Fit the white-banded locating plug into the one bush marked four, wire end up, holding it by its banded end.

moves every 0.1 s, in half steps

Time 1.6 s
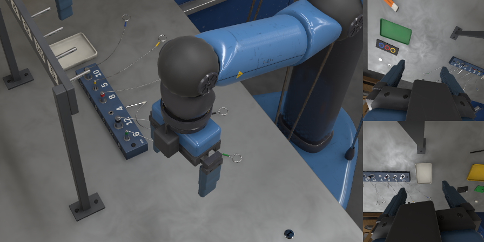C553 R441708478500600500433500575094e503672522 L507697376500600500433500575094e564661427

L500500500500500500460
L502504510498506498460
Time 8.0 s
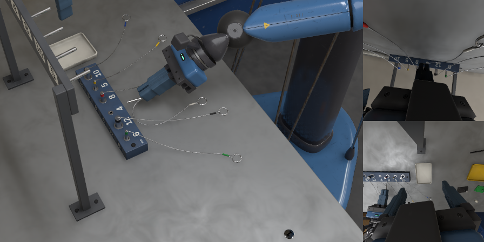C553 R441708478500600500433500575094e503672522 L486742447421553471534500406003e607681465

hold
L498490500500498502500
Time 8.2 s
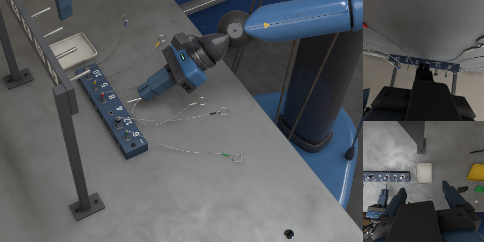C553 R441708478500600500433500575094e503672522 L486742447420553471534500406003e607681465

L498480498504494501500
L499478496516484507500
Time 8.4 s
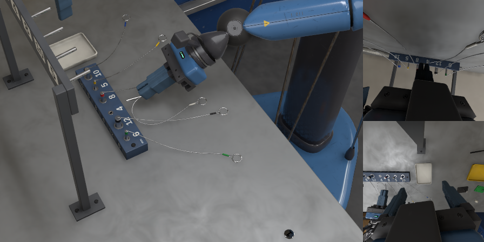C553 R441708478500600500433500575094e503672522 L486740447421553470536502407003e608681465

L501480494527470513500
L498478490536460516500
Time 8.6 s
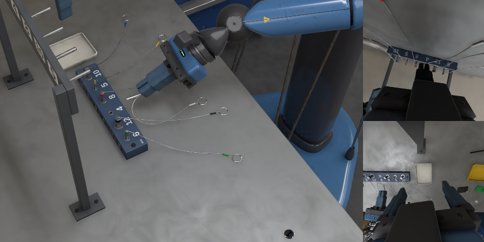C553 R441708478500600500433500575094e503672522 L486738446422552467546513412003e608681465

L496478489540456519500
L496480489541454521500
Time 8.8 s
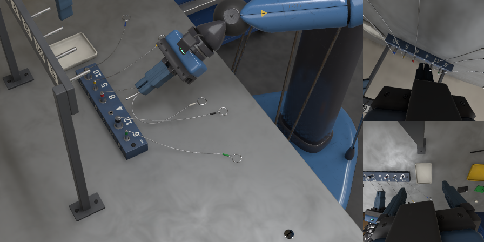C553 R441708478500600500433500575094e503672522 L485735445424552462558529424003e607681465

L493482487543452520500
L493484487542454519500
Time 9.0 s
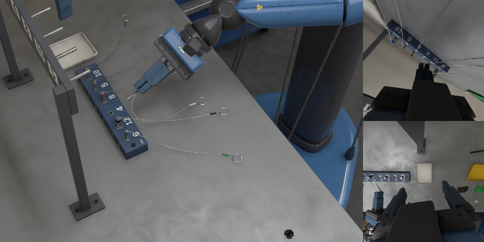C553 R441708478500600500433500575094e503672522 L485733444427553457567545442003e605681465

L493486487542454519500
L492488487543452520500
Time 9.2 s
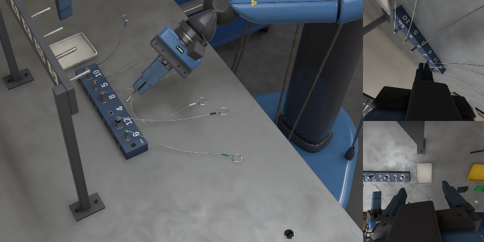C553 R441708478500600500433500575094e503672522 L484732442431555453572558463003e602681465

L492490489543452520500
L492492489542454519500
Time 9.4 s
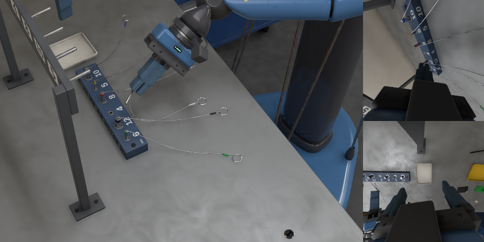C553 R441708478500600500433500575094e503672522 L483731441436558450572568487003e599681465

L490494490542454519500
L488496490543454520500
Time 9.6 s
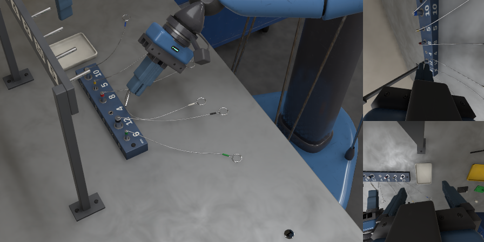C553 R441708478500600500433500575094e503672522 L482730440440561449567574511003e596681465

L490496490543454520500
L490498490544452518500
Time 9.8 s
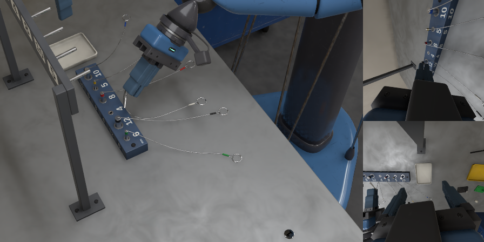C553 R441708478500600500433500575094e503672522 L481730439444565449556575534003e593680465

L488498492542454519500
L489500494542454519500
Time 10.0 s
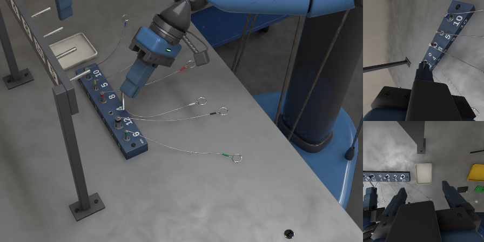C553 R441708478500600500433500575094e503672522 L479730438449570450543571555003e589680465

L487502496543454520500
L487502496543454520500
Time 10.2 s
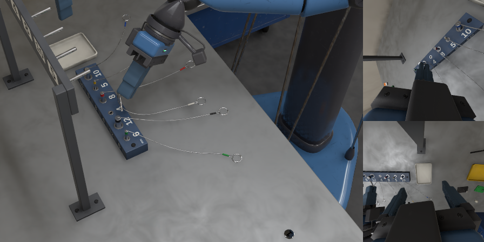C553 R441708478500600500433500575094e503672522 L478730437451574453526563573003e586679465

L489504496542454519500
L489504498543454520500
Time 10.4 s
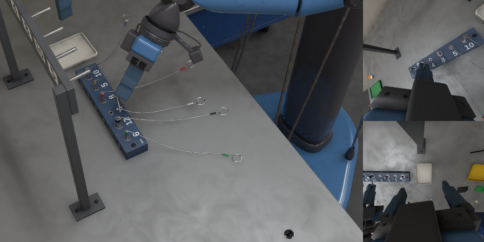C553 R441708478500600500433500575094e503672522 L477730437454578457507552585003e583678464

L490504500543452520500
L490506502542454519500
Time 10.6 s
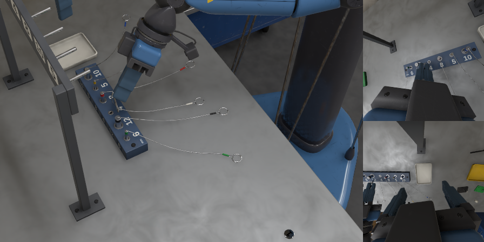C553 R441708478500600500433500575094e503672522 L475731437455581461487537592003e581678463

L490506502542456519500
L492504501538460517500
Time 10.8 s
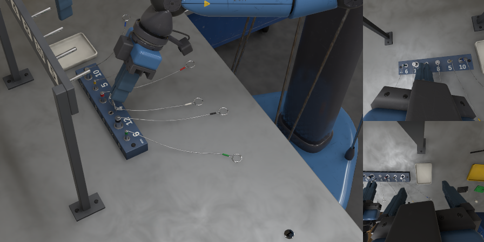C553 R441708478500600500433500575094e503672522 L474732437456583467469520593003e580677463

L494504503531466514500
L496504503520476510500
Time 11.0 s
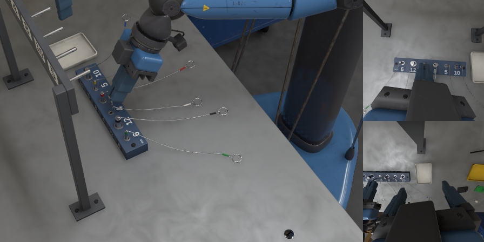C553 R441708478500600500433500575094e503672522 L474732437455585471456507589003e580677462

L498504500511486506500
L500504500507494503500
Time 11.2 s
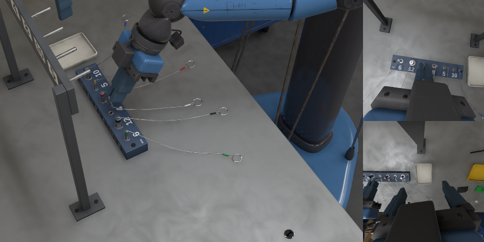C553 R441708478500600500433500575094e503672522 L473733437454585473450501587003e579677462

hold
hold
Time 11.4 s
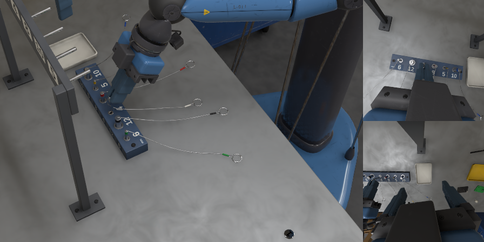C553 R441708478500600500433500575094e503672522 L473733437454585474450500586003e579677462

hold
hold
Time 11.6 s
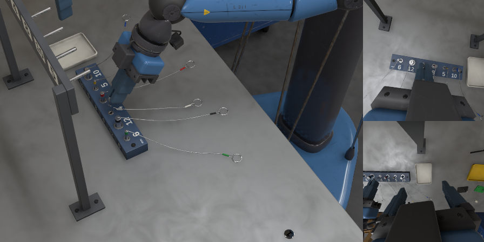C553 R441708478500600500433500575094e503672522 L473733437454585474450500587003e579677462

hold
hold
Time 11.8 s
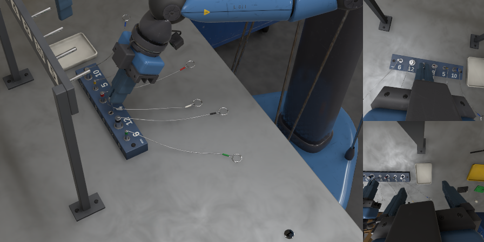C553 R441708478500600500433500575094e503672522 L473733437454585474450500587003e580677462

hold
hold
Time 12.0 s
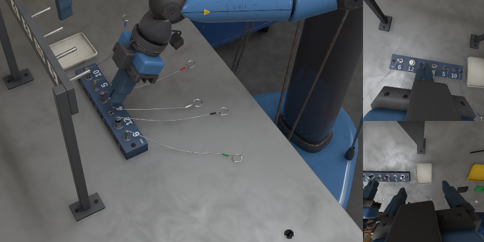C553 R441708478500600500433500575094e503672522 L473733437454585474450500587003e580677462

hold
hold
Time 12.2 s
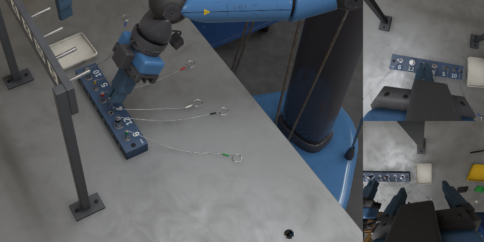C553 R441708478500600500433500575094e503672522 L473733437454585474450500587003e579677462

hold
hold
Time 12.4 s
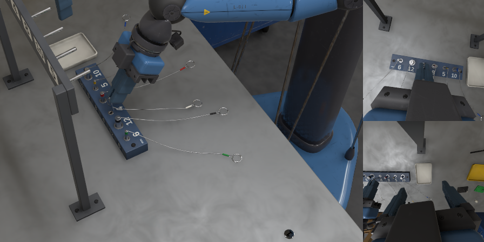C553 R441708478500600500433500575094e503672522 L473733437454585474450500587003e579677462

hold
hold
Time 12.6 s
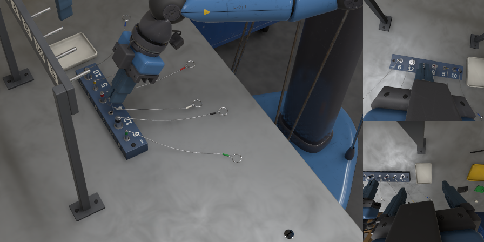C553 R441708478500600500433500575094e503672522 L473733437454585474450500587003e579677462

hold
hold
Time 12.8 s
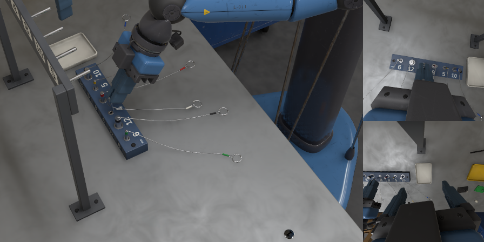C553 R441708478500600500433500575094e503672522 L473733437454585474450500587003e579677462

hold
hold
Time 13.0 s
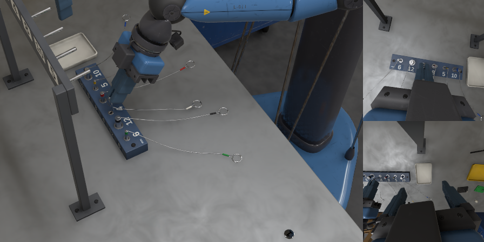C553 R441708478500600500433500575094e503672522 L473733437454585474450500587003e579677462

hold
hold
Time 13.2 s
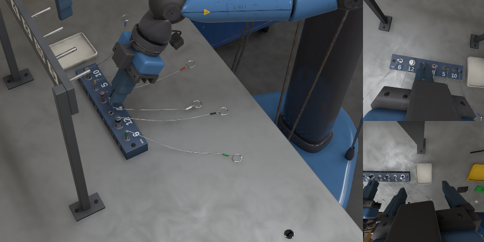C553 R441708478500600500433500575094e503672522 L473733437454585474450500587003e579677462

hold
hold
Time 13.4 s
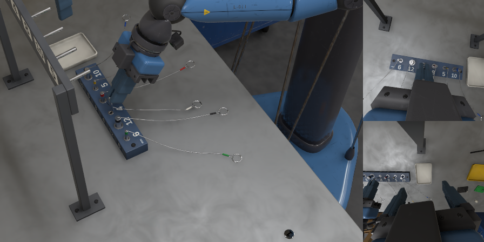C553 R441708478500600500433500575094e503672522 L473733437454585474450500587003e579677462

L498500500497500505500
L498502500490500514500
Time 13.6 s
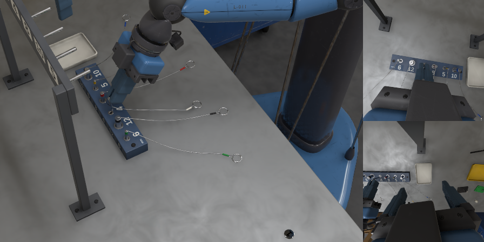C553 R441708478500600500433500575094e503672522 L473733437453584473450500587003e580677462

L498504502488500521500
L500504502490500514500
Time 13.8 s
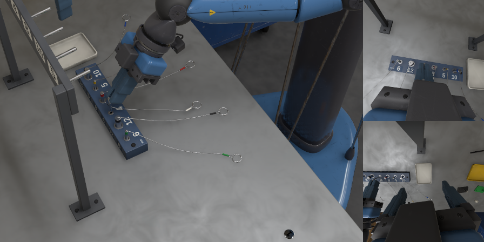C553 R441708478500600500433500575094e503672522 L473734437447579469450501587003e583678463

L500504502
L500508502
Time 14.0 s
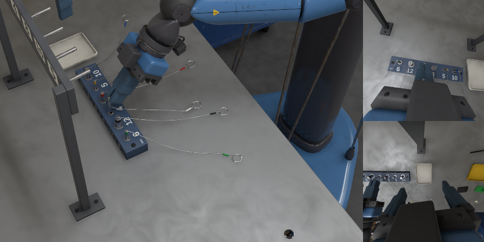C553 R441708478500600500433500575094e503672522 L473734438445577467450501587003e584679463

L500508500
L500508500
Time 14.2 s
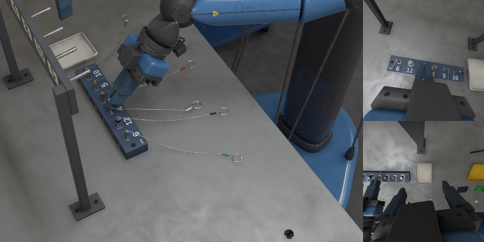C553 R441708478500600500433500575094e503672522 L473735438445577467450501587003e584678463

L500508500
L500508500
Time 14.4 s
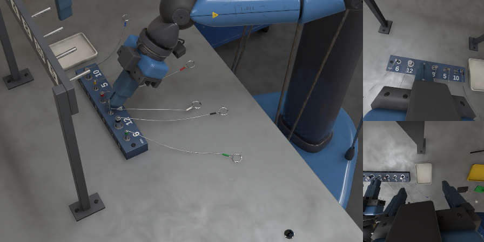C553 R441708478500600500433500575094e503672522 L473736438445577467450501587003e584678463

L502510500
L502512500
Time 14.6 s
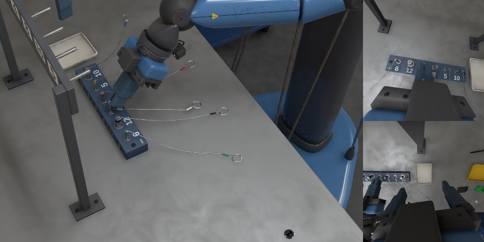C553 R441708478500600500433500575094e503672522 L473737438445577467450501587003e583678463

L500512500
L500510500
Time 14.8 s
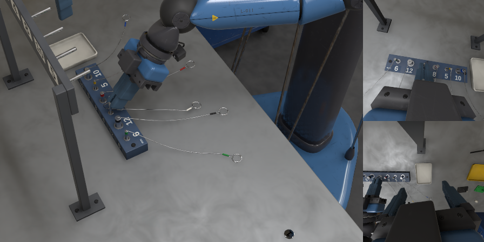C553 R441708478500600500433500575094e503672522 L473739438445577467450501587003e583678463

L500508500
L500506500
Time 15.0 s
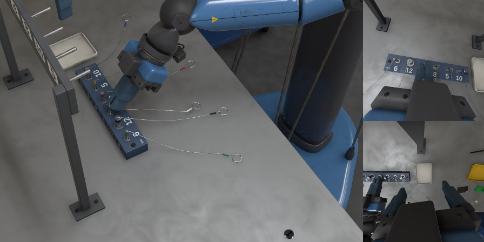C553 R441708478500600500433500575094e503672522 L473740438445577467450501587003e583678463

L500504500
hold
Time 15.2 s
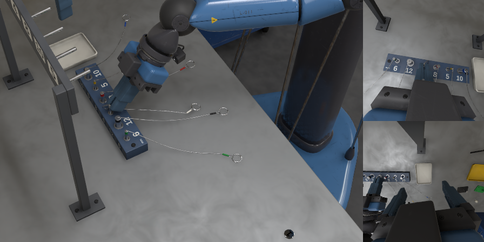C553 R441708478500600500433500575094e503672522 L473740437445577467450501587003e583678463

hold
hold
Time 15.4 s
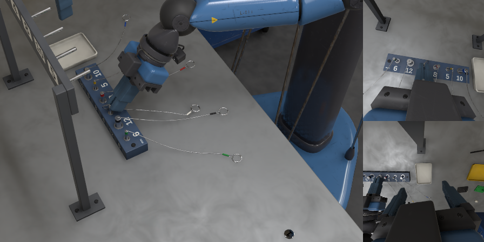C553 R441708478500600500433500575094e503672522 L473740437445577467450501587003e583678463

hold
hold
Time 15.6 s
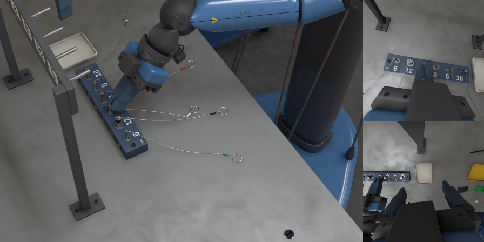C553 R441708478500600500433500575094e503672522 L473740437445577467450501587003e583678463

hold
hold
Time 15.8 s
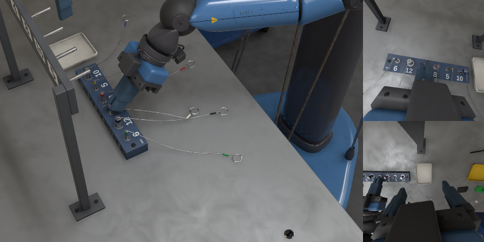C553 R441708478500600500433500575094e503672522 L473740437445577467450501587003e583678463

hold
L502502502500500500513
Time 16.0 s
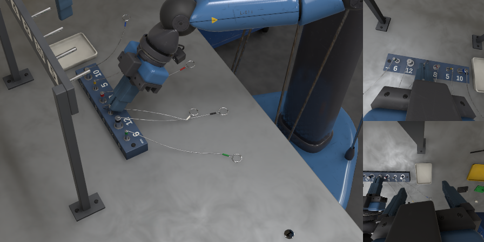C553 R441708478500600500433500575094e503672522 L473740437445577467450501587003e583678463

hold
hold
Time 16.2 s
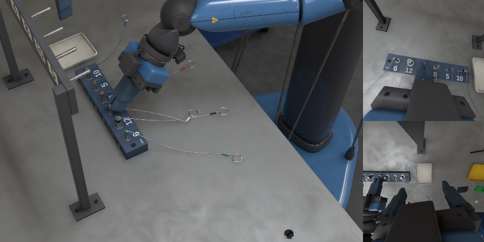C553 R441708478500600500433500575094e503672522 L473740438445577467450501586003e583678463

hold
L498498500
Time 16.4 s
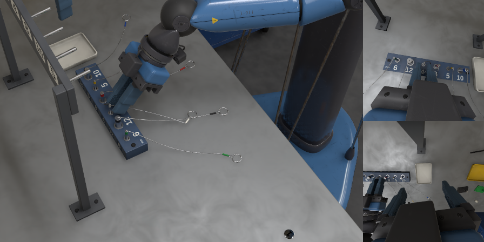C553 R441708478500600500433500575094e503672522 L473740438445577467450501586016e583678463

L502492502
L509482504
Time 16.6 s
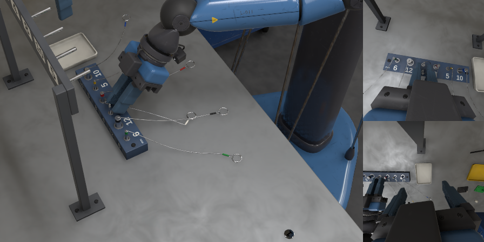C553 R441708478500600500434500575094e503672522 L473740438445577467450501587016e583678463

L518468511
L525452516
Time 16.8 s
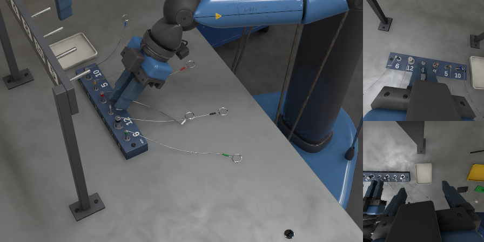C553 R441708478500600500433500575094e503672522 L475736439445577467450501587016e586679463

L532440518
L534434520
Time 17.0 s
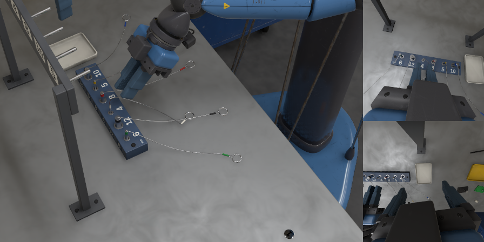C553 R441708478500600500433500575094e503672522 L478730441445577467450501587016e590680464

L530442517
L523456514
